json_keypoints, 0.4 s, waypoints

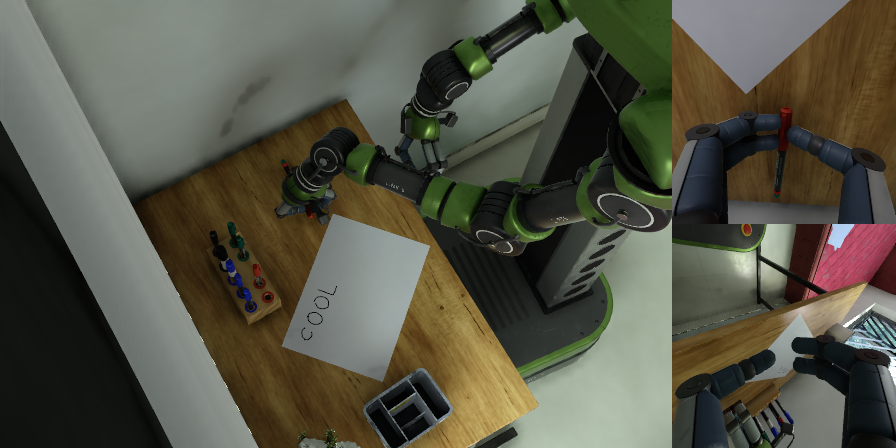R 215 -119 73, 31 68 -67, -31 74 60, 16, tips 0 -17 130, 12 16 131, -12 16 131. L 438 -172 23, -3 -3 -100, 100 3 -3, 5, tips 0 12 128, 12 -11 130, -12 -11 130. Base. Camera 680 572 1962, -14 -33 -93, -91 40 -1
{"right": {"points": [177.4, -200.6, 152.5, 220.7, -132.6, 61.9, 209.6, -106.2, 83.4], "thumb": [0.0, -17.1, 130.0], "index": [11.5, 15.8, 130.8], "middle": [-11.5, 15.8, 131.0]}, "left": {"points": [442.1, -168.1, 143.2, 451.2, -171.3, 23.0, 425.8, -172.1, 23.7], "thumb": [0.0, 11.6, 128.3], "index": [11.5, -10.9, 129.9], "middle": [-11.5, -11.0, 130.0]}, "base": [0.0, 0.0, 0.000]}

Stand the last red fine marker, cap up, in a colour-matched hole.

{"right": {"points": [177.4, -200.5, 152.5, 220.8, -132.5, 61.9, 209.6, -106.1, 83.4], "index": [11.5, 15.9, 130.7], "middle": [-11.5, 15.9, 130.9]}, "left": {"points": [471.3, -132.9, 158.4, 449.4, -164.9, 44.3, 430.8, -173.3, 52.3], "thumb": [0.0, 9.2, 127.6], "index": [11.5, -8.3, 129.2], "middle": [-11.5, -8.5, 129.3]}}
